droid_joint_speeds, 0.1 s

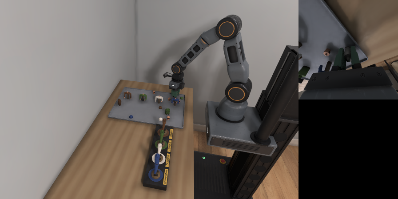R joints 21 17 129 0 33 5, 382 -122 28, 0 0 -100, -44 -90 0, 17. Torso joints 475. Base. Camera 361 884 683, 15 -80 -58, -98 -21 3

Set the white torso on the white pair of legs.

[0.00, -0.17, 0.00, 0.00, 0.17, 0.00, 1.00, 0.001, 0.000, 0.000, 0.00]
